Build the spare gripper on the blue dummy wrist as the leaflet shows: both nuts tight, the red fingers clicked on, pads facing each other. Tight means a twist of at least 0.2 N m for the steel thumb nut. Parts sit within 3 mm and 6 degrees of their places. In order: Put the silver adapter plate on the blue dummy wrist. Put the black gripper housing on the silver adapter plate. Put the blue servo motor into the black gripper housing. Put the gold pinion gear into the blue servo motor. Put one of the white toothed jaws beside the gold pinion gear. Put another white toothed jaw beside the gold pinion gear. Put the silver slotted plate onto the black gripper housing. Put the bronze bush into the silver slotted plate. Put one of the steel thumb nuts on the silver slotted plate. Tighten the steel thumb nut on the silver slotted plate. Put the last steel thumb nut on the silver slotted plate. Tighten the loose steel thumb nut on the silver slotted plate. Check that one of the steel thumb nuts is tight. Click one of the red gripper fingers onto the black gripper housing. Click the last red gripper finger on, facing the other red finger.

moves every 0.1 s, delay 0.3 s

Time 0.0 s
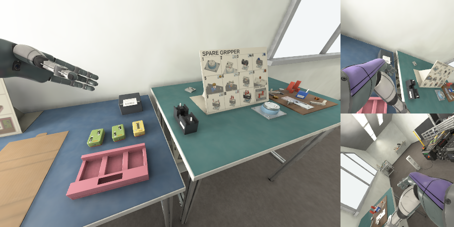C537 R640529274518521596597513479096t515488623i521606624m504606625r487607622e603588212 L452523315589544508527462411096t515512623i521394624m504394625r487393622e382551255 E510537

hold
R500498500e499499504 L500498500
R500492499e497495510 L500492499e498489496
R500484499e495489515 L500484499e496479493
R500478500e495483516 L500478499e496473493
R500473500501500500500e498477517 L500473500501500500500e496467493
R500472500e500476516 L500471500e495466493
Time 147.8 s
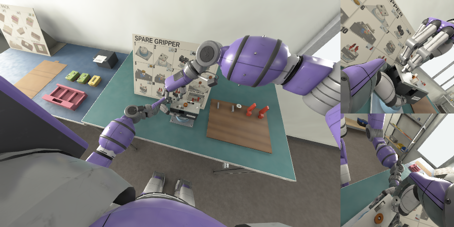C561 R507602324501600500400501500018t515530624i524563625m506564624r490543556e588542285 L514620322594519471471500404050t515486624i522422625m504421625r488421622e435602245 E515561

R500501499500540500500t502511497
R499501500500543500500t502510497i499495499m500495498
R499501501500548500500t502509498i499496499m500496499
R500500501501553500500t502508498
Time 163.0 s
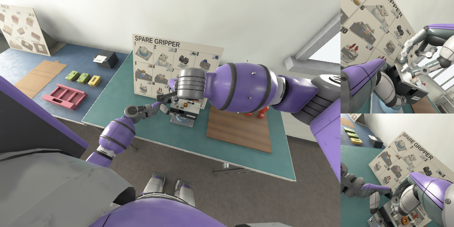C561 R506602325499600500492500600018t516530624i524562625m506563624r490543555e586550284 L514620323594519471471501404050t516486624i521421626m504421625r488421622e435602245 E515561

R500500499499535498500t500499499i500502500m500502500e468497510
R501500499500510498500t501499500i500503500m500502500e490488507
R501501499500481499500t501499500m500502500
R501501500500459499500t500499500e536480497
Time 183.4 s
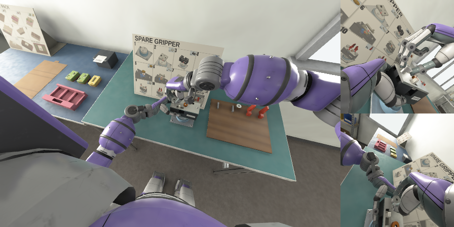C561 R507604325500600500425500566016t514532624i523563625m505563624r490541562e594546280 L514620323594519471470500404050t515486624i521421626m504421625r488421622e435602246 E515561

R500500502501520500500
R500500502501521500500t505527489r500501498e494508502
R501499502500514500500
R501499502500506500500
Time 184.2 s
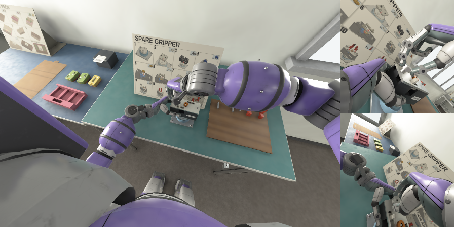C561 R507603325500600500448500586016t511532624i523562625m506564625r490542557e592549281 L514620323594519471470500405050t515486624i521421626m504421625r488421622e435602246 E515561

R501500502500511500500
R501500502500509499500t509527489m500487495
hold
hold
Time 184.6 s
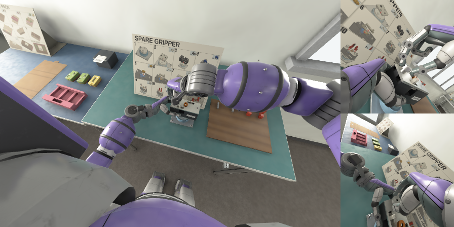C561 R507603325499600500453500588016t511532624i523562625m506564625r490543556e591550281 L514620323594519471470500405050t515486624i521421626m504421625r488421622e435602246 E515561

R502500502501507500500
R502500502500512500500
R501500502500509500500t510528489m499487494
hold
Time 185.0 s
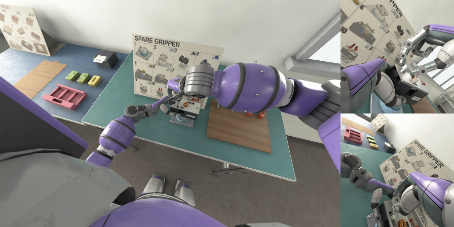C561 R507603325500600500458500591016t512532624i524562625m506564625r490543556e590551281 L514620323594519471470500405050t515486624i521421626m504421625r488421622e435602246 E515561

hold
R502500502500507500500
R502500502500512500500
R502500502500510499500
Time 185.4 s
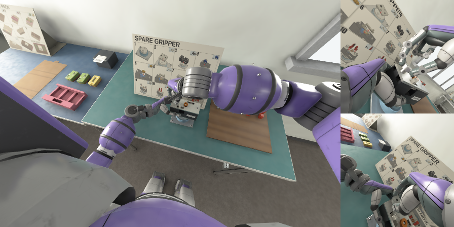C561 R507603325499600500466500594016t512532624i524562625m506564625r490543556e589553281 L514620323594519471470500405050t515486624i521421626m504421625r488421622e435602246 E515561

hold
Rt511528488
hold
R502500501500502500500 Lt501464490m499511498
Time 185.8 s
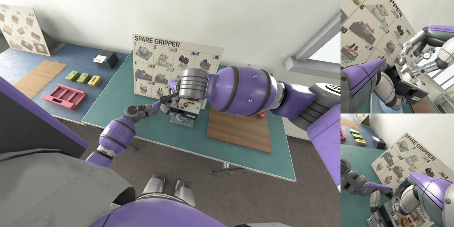C561 R507603325500600500476500597016t512532624i524562625m506564625r490543556e587554282 L514620323594519471470500405050t515486624i521421626m504421625r488421622e435602246 E515561

R502500501500507500500
R503500502500511500500
R502500502500510499500
Rt510527489i497485495m500491497
hold
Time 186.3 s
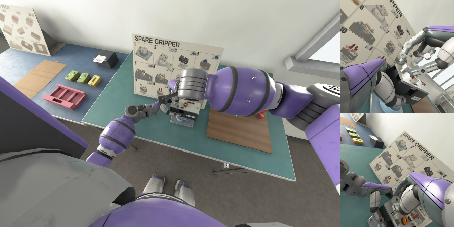C561 R507603325499600500482500598016t513532624i524563625m506563624r490543556e586555282 L514620323594519471470500405050t515486624i521421626m503421626r488421622e435602246 E515561

hold
R500500501500493500500t505515495i499492497m500496498e506494499
R500500501500487500500t500501500i501500500m500500499
R500500501500486500500t500499500i500501500m500501500
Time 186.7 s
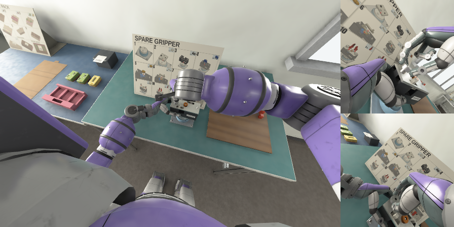C561 R507603325500600500488500599015t514532624i524564625m506561624r490543556e585555283 L514620323594519471470500405050t515486624i521421626m503421626r488421622e435602246 E515561

R500500500500487500500t500499500i500502500m500502500
R500500500500488500500t500499499i499502500m500503500
R500500500500487500500t500501499i500501500m500501500
R500500500500481500500t500494499i500505500m500506500r500499501
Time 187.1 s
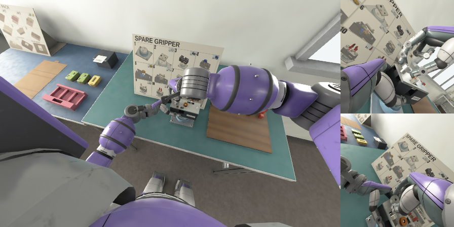C561 R507603325500600500472500596019t514529624i524565625m506562624r490543556e587553282 L514620323594519471470501405050t515486624i521421626m503421626r488421622e435602246 E515561

R499500500500474500500t500494500i500503500m500506501r500499505e512485498
R499500500500470501500r500497506
R498500500500472501500t501501501i500498500m501499501r500498508
R499500500500483500500t501508501i500492500m501492501
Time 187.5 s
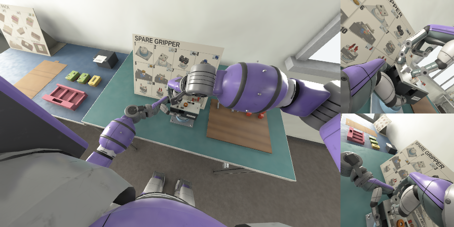C561 R507603325500600500449500586026t514526623i524569625m506567624r490543557e591551281 L514620323594519471470501405050t515486624i521421626m503421626r488421622e435602246 E515561

R500500500t501511500i500489500m500489500
Rt500511500i500489500m500490500
Rt501506498i499500499m500498498
Rt502517494i498496497m499494495r500500497
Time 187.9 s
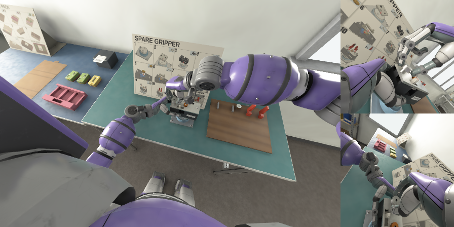C561 R507603325500600501425500566022t515528624i524565625m507565626r490540565e594545280 L514620323594519471470501405050t515486624i521421626m503421626r488421622e435602245 E515561

Rt503528488i497491495m499489493
Rt503523491m499489495r500500497
R500500501500502500500t502518493i499492497m500490496r500500497
R500499501500509500500t502520492i499491497m500489495
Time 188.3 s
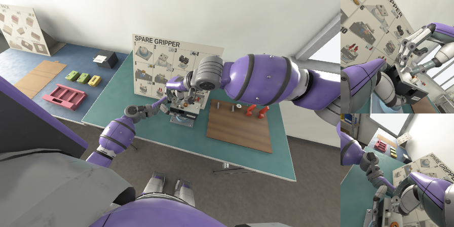C561 R507603325500600500425500566018t515530624i524563625m506564625r490540564e594545280 L514620323594519471470501404050t515486624i521421626m503421626r488421622e435602245 E515561

R500499501500516500500t503523491i499490497m500488495r500500497
R500499501500520500500t502522492i498491497r500501497
R501500502500520500500t502516495i498494498m499491496 Lt500464490m501512497
R501499502500513500500r500501498
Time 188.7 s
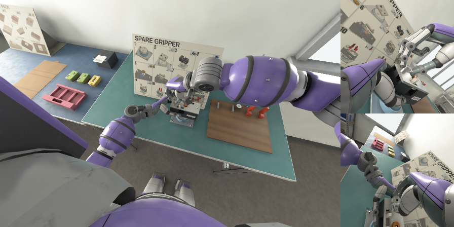C561 R507603324500600500430500572017t515531623i524562624m506564625r490540561e594546280 L514620323594519471470501405050t515486624i521421626m503421626r488421622e435602246 E515561

Rt504516495r500501498
R500500501t505519493i499492497m500491496
Rt505522492i499491497m500490496r500501499
R500500501500501500500t505525490i498490496m500488495r500501499
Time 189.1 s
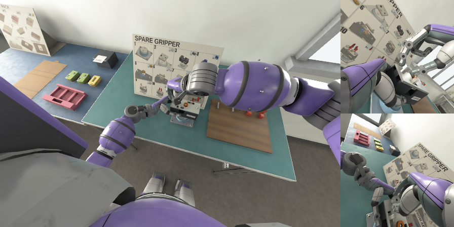C561 R507603325500600500448500586017t513531623i523563624m505563624r490542558e592550280 L514620323594519471470500405050t515486624i521421626m504421626r488421622e435602246 E515561

R501499501500506500500i498490497e498499501
R501499501500510500500t506526490i498488496m500487495
R501500501500508500500
hold
hold
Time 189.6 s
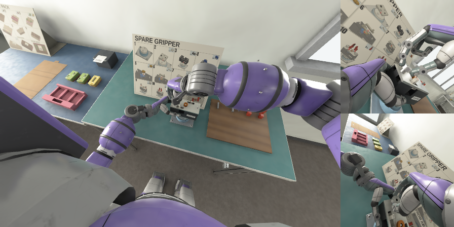C561 R507603325500600500451500587016t513531623i524562624m506563624r490543556e591550281 L514620323594519471470500405050t515486624i521421626m504421626r488421622e435602246 E515561

R501500501500506499500
R501500501500511499500
R501500501500508500500
R502500501500503500500t509527490m499486494
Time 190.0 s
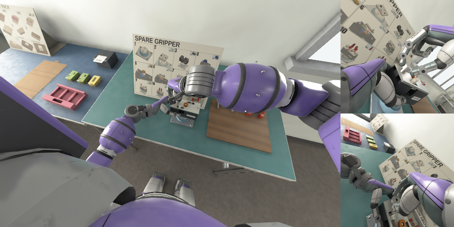C561 R507604325499600500458500591016t513531623i525562624m506563624r490543556e590551281 L514620323594519471470500405050t515486624i521421626m504421626r488421622e435602246 E515561

hold
hold
R502500501500506500500
R502500501500511500500t511527489i497488496
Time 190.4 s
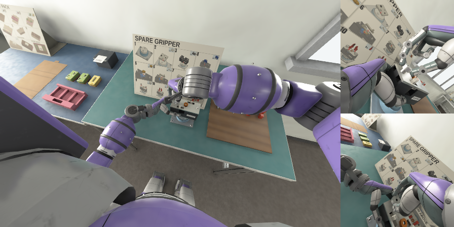C561 R507603325499600500467500594016t511531623i525561624m506563625r490543556e589553281 L514620323594519471470500405050t515486624i521421626m504421626r488421622e435602246 E515561

R502500501500510499500
hold
hold
Ri496485494m500491496
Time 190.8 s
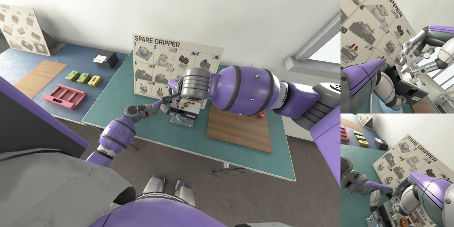C561 R507603325499600500474500597015t512532623i525562624m506562624r490543556e588554282 L514620323594519471470500405050t515486624i521421626m504421626r488421622e435602246 E515561

hold
hold
R499500500500493500500t505514496i499492498m500496499
R499500500500487500500t499500500i501500500m499500500e509492499
R500500500500485500500t500499500i501501500m500501500
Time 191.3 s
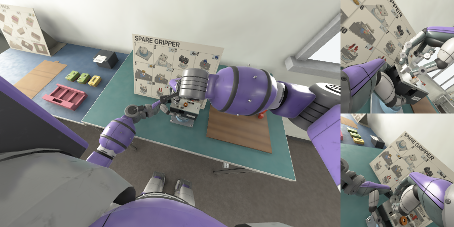C561 R508604325500600500478500597015t514532623i524563625m506559624r490543556e587554282 L514620323594519471470500405050t515486624i521421626m504421626r488421622e435602246 E515561

R500500500500487500500t500499500i500501500m500502500
R499500500500488500500t500499500i500502500m500503500
R499500500499486500500t500501500i500499500m500501500
R499501499499474500500t500495500i500505500m500506500r500499502
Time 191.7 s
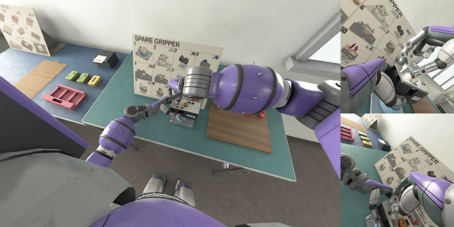C561 R507603325500600501464500593018t514529624i525565625m506560624r490543556e590551281 L514620323594519471470500404050t515486624i521421626m504421625r488421622e435602245 E515561

R498500499500465500500t501499500i499498500m501503501r500497510
R499499500500475501500i499493500e506484501
R500499500500490501500t501501500i499492500m500502501r500499507
R500500500t501512498i499496499m500495499r500500501
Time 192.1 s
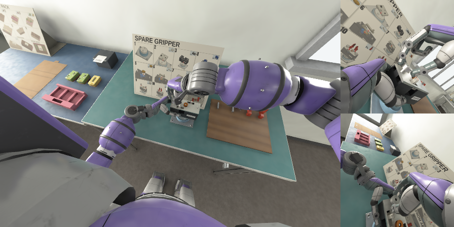C561 R507603325501600500441501581022t514528624i525567625m506564624r490543556e593548280 L514620323594519471470500404050t515486624i521421626m504421625r488421622e435602245 E515561

R500501500500501500500t502522493i498493496m499490496r500500497
Rt502517495i499495497m500492497
Rt502517495i499493497m500493497r500500497
Rt502519494i499491498m500492497r500500497
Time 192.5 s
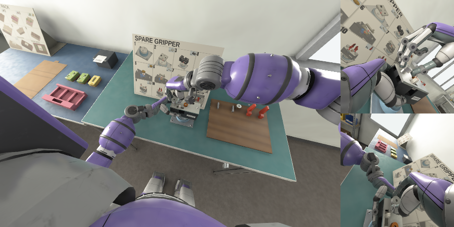C561 R507603325500600500424500565021t515528624i524563626m506566625r490540565e594544281 L514620322594519471470500404050t515486624i521421626m504421625r488421622e435602245 E515561

R500500501500502500500t502522492i498490497m499490496
R500500501500509500500t502525490i498489496m499489495r500501497
R500500501500516500500t503526490i498489496m499488495r500501497
R501500502500520500500t503527490i498488496m500487495
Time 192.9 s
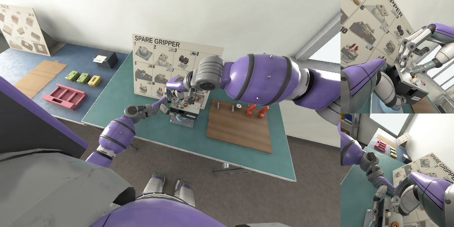C561 R507603325500600500425500566018t515531624i524563625m506564624r490540561e594544281 L514620323594519471470500404050t515486624i521421626m504421625r488421622e435602245 E515561

R501500502500521500500m500486495r500501498
R501500502500519500500
R501500502500516500500
R501500502500509500500r500501499
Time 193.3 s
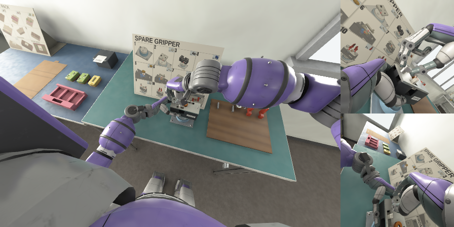C561 R507603325500600500439500579016t514531624i524562624m506564624r490541558e593548280 L514620323594519471470500405050t515486624i521421626m504421625r488421622e435602246 E515561

hold
Rt508527489
hold
R501500501501502499500
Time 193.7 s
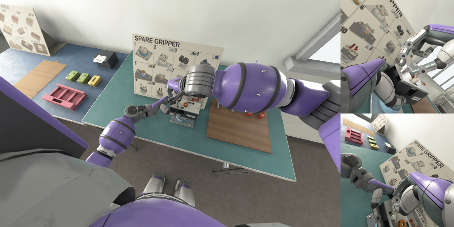C561 R507603325499600500457500590016t511532623i524562625m506564625r490542556e590551281 L514620323594519471470500405050t515486624i521421626m504421625r488421622e435602246 E515561

R501500501500507499500
R501500502500511500500e495501502
R501500502500508500500t509527489m499486494
hold
hold
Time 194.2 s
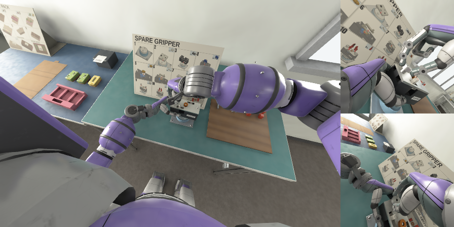C561 R507603325500600500461500592016t512532623i524562625m506564625r490543556e590552281 L514620323594519471470500405050t515486624i521421626m504421625r488421622e435602246 E515561

R502500501500501500500t511527489
hold
R502500502500502500500
R501500502500506500500
R502500501500509499500t512528489
R502500501500507499500
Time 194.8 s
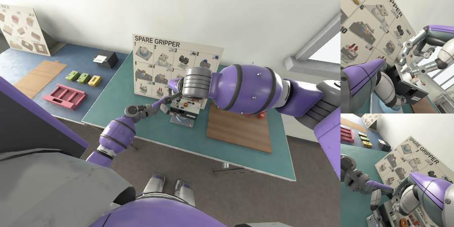C561 R507603325499600500467500594015t511532623i524562625m505563625r490543556e589552282 L514620323594519471470500405050t515486624i521421626m504421625r488421622e435602246 E515561

hold
Ri497486495m500489495
R500500501500501500500
hold
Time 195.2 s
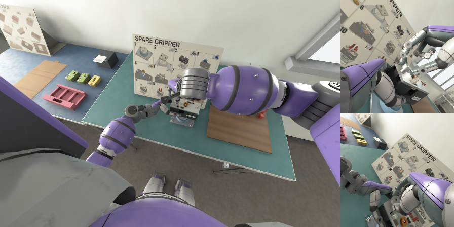C561 R507603325500600500475500597015t512532624i525563625m505562625r490543556e587553282 L514620323594519471470500405050t515486624i521421626m504421625r488421622e435602246 E515561

R500500501500500500500t509521492i497489496m500492496
R500500501500494500500t503507498i499496499m500497499
R500500501500488500500t500499500i500501500m500501500
R500500501500486500500t500499500i500502500m500501500
R500500501500487500500t500499500i500503500m500502500
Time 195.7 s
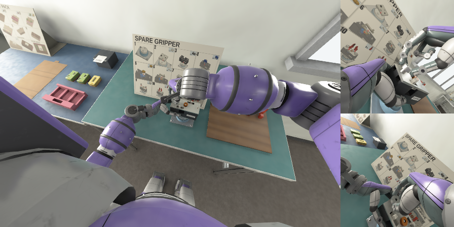C561 R507603325500600500474500597015t512532624i525563625m505561624r490543556e587553282 L514621323594519471470500405050t515486624i521421626m504421625r488421622e435602246 E515561

R500500500500488500500t500499500i500503500m500503500
R500501500500486500500t500499499i500503500m500503500
R500501499500475500500t501494500i499504500m501505500r500499504e509485499
R499501498500466500500t503502501i498498501m502499501r500497510
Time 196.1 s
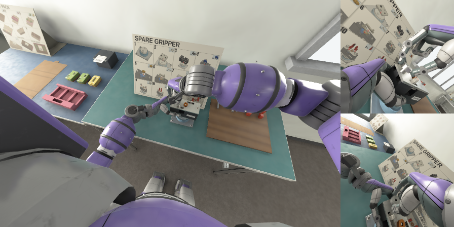C561 R507603325500600500456500590021t512528624i525565625m505563625r490543556e590551281 L514621323594519471470500405050t515486624i521421626m504421625r488421622e435602246 E515561

R499499499500476500500t502510501i499491501m501492501
Ri499488500m501489500r500499506
R499500500t501506498i499497498m500498498r500500501
Rt503518493i498495497m499493495r500501498
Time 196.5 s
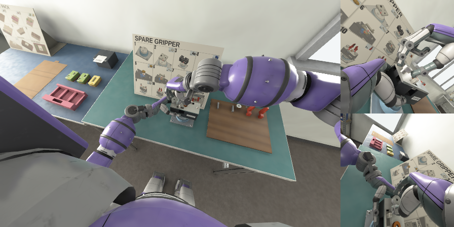C561 R507604325500600501427500568025t514527624i524567626m506566625r490540563e594546281 L514621323594519471470500405050t515486624i521421626m504421625r488421622e435602246 E515561

Rt504530487i498490495m499488493r500500497
Rt504530487i498488496m499486494r500500497
Rt503526489i498489496m500487494r500500497
R499499501500502500500t504528487i498488495m500486493r500500497
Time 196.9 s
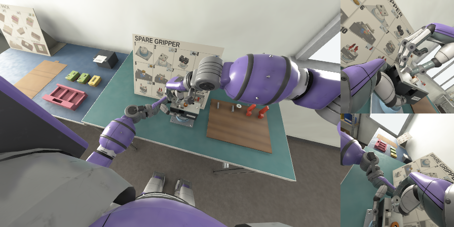C561 R507604325500600500425500566018t514531624i524563625m506564625r490540564e594544281 L514620323594519471470500404050t515486624i521421626m504421625r488421622e435602246 E515561

R500499501500509500500r500500497
R500499501500516501500t505529488r500501497
R500499501500520501500r500501497
R500499502500521500500t505525490i498491497m499487494
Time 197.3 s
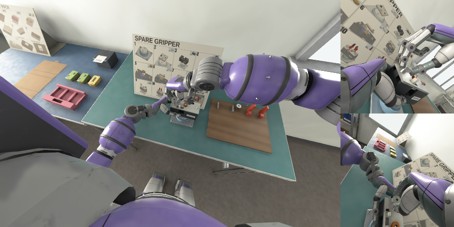C561 R507604325500600500426500568016t514531623i524562625m507564625r490540561e594545281 L514620323594519471470500405050t515486624i521421626m504421625r488421622e435602246 E515561

R500499502500519499500t505521492i498493498m499488495r500501498
R500499501500515500500t506524491i498492498m499487495
R500499501500509500500t507527489i498490496m499486494r500501499
Rt507529488i498489496r500501499
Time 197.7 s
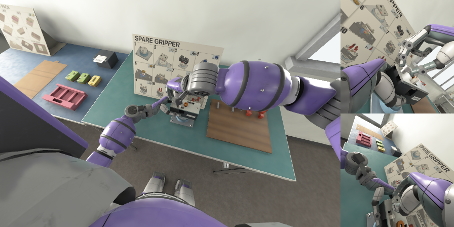C561 R507604325500600500448500585016t513531623i524562624m507564624r490541557e592549280 L514620323594519471470500405050t515486624i521421626m504421625r488421622e435602246 E515561

hold
Rt508529488
R501499501501501500500
R501499501500506500500e497499503
R501500501500510500500
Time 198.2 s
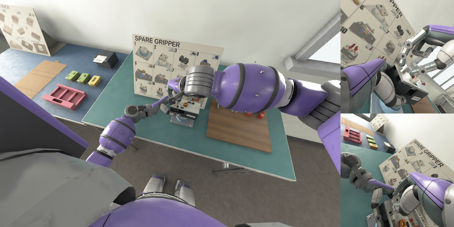C561 R507604325500600500458500591016t512532623i524562624m507564625r490543555e590551281 L514620323594519471470500405050t515486624i521421626m504421625r488421622e435602246 E515561

R500500502500508499500
Rt510528488m499485493
hold
hold
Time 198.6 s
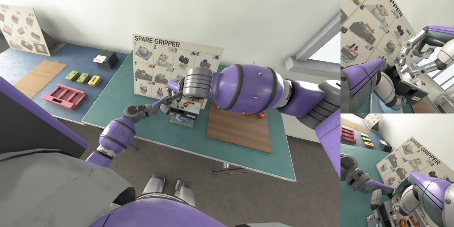C561 R507604325499600500466500594016t511532623i524562624m507564625r490543555e589551281 L514620323594519471470500405050t515486624i521421626m504421625r488421622e435602246 E515561

R501499501500505500500t511529488
R501499501500509500500
R501500501500508500500
Rt512529487
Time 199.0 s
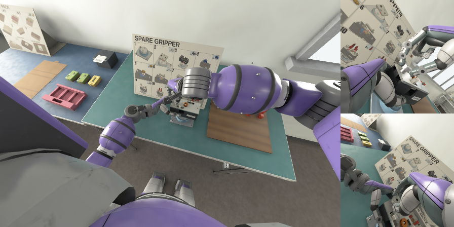C561 R507604325500600500468500595016t511532623i524562624m507564624r490543555e588552282 L514620323594519471470500405050t515486624i521421626m504421625r488421622e435602246 E515561

hold
hold
R501500501500505499500t513529487i497489496m498485493
R501500501500509499500
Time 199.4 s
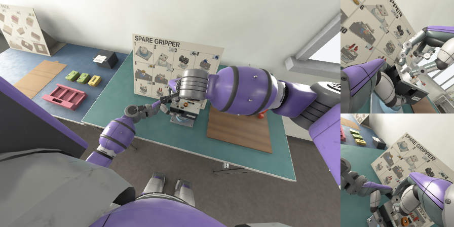C561 R507604325499600500476500597016t511532623i525562624m507564624r490543555e587553282 L514620323594519471470500405050t515486624i521421626m504421625r488421622e435602246 E515561

R501500501500508500500
hold
Rt512529488i497485495m500491497
hold
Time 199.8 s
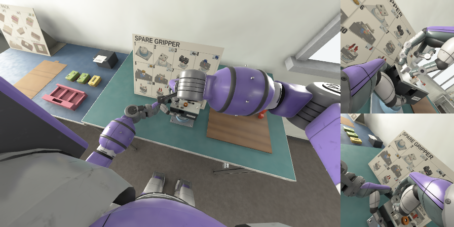C561 R507604325500600500483500599015t512532623i525563625m505561623r490543555e586554283 L514620323594519471470500405050t515486624i521421626m504421625r488421622e435602246 E515561

R498499500500499499500t509522492i497488496m500494497
R498499500500494500500t503508498i499496499m500498499
R497499499499489500500t499500500i500499500m500500499
R497498499499487500500
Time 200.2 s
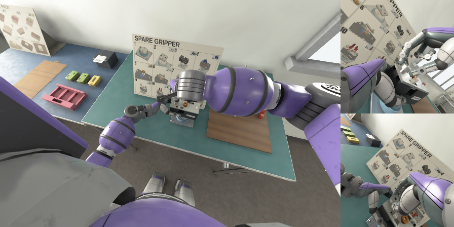C561 R507604325500600501485499599014t514532623i525564625m505559623r490543555e586554282 L514620323594519471470500405050t515486624i521421626m504421625r488421622e435602246 E515561

R498499499500489500500i500500499
Rt501501499i500501500m500501500e504494500
R499500499500497500500t501498499i500504500m500504500
Rt502494499i499507500m500508501r500499504
